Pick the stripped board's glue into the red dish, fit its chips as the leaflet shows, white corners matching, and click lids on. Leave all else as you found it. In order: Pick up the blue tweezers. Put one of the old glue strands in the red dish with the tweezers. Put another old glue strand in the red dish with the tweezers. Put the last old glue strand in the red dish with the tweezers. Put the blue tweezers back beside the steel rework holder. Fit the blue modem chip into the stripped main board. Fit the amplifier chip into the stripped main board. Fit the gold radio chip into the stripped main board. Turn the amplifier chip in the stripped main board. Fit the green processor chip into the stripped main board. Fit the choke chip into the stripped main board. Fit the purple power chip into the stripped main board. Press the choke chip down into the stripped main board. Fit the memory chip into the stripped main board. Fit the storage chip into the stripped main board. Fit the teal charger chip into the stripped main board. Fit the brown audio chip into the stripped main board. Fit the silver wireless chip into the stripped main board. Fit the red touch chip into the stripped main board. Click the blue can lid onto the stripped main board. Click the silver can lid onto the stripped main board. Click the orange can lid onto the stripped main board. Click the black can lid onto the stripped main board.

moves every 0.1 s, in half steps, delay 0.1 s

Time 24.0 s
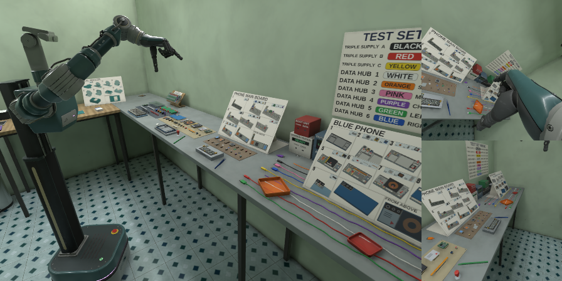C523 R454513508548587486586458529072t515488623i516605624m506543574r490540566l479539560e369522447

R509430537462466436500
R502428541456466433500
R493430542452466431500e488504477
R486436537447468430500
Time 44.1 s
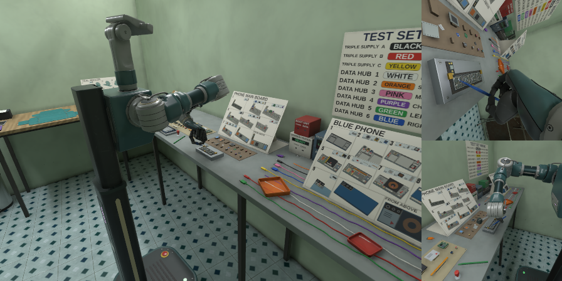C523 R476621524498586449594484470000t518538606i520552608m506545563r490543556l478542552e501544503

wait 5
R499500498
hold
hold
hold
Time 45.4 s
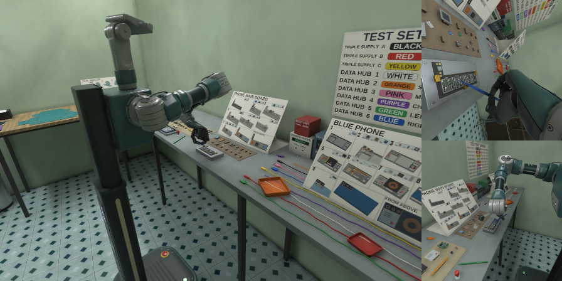C523 R480619518498586449594484470000t518538606i520552608m506545563r490543556l478542552e504542499

R565484408e545442425
R563488404e550464417
R563494404e550474410
R564496403e545480406
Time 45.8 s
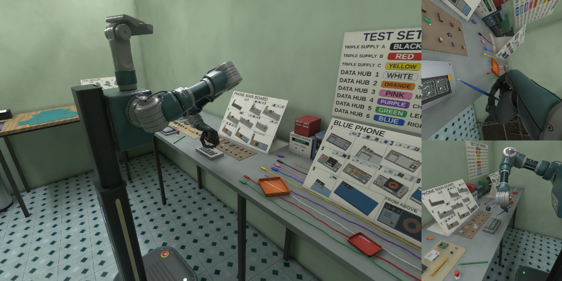C523 R495617497498586448594485470000t518539606i520552608m506545563r490543556l478542552e515530480

R563498404497502499500e539482405
R561496405
R561498405
R561498405500500500500
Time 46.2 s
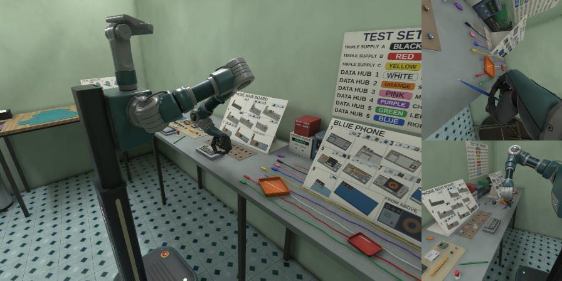C523 R507617480497585448594484469000t518539606i520552608m506545563r490543556l478542552e521527465

R561498405e519502372
R562498407
R562498407e502516360
R562498407e492538340
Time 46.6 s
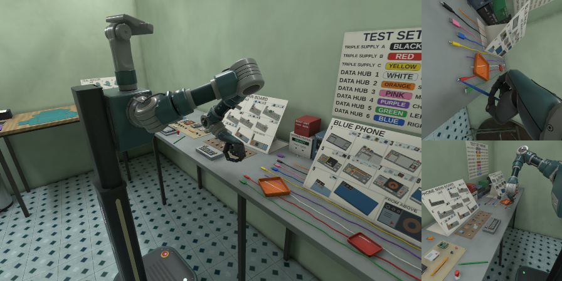C523 R522617458497585448594485469000t518539606i520552608m506545563r490543556l478542552e525527433

R562498407e479564327
R564500406e461576328
R564498406499500498500e444578342
R565498408e430584358
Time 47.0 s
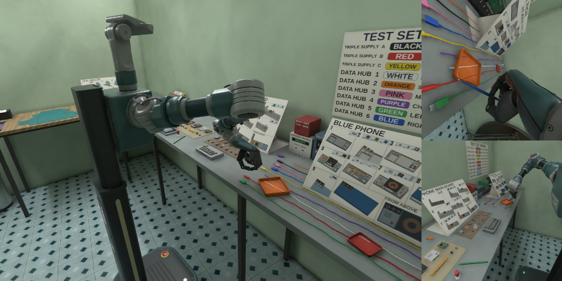C523 R535617438496585447594485469000t518539606i520552608m506545563r490543556l478542552e517540399

R565498408e419588371
R564498406e414586393
R566498405e420570413
R567496404499500498500e428546434
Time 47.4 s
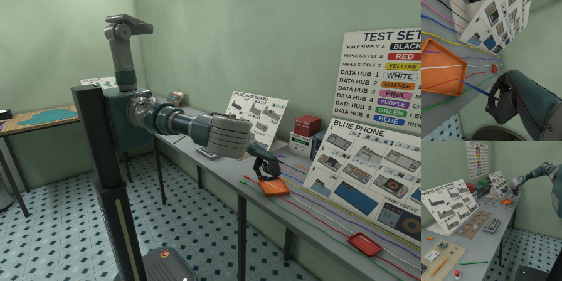C523 R548616419496585447594485469000t518539606i520552608m506545563r490543556l478542552e501556376

R567496404e438524449
R566496402496500498500e451508462
R567496404498500497500e462500474
R569496403e468502480
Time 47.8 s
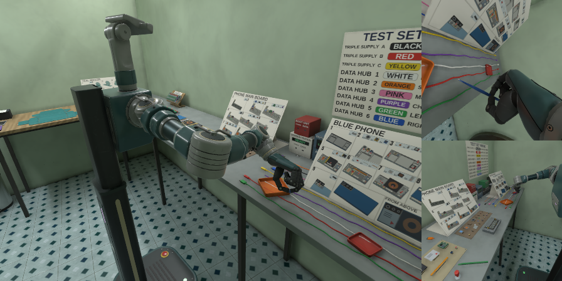C523 R562616399495584446594485468000t518539606i520552608m506545563r490543556l478542552e491559369

R568496405e473506484
R568496405499500498500e485504491
R568496405e496500498
R568498405e504498502
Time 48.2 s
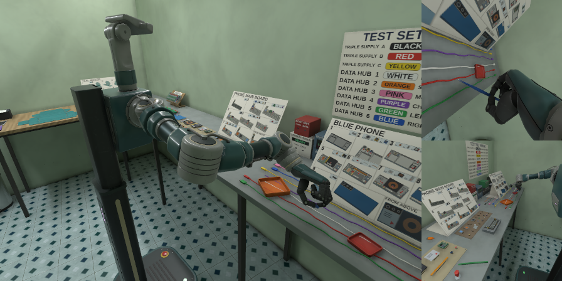C523 R575616379495584446594485468000t518539606i520552608m506545563r490543556l478542552e487559366

R567504407e511498507
R566510409e526494515
R559518421e531492519
R550518433498500497500e533492522
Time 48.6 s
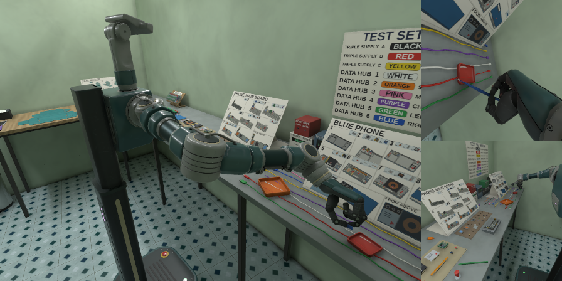C523 R588619361495584445594485468000t518539606i520552608m506545563r490543556l478542552e491559368

R537514453
R524508471501500497500
R511502488
R503498498
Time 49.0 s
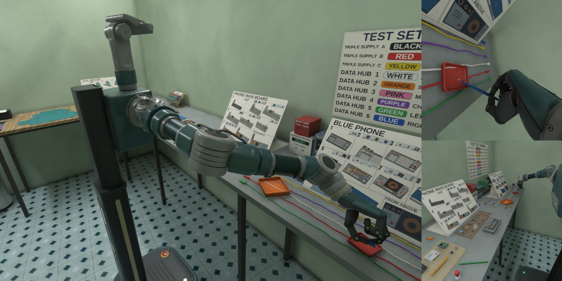C523 R594622353495584445593484468000t518539606i520552608m506545563r490543556l478542552e495558371

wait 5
R497496502
hold
hold
hold
R496506498
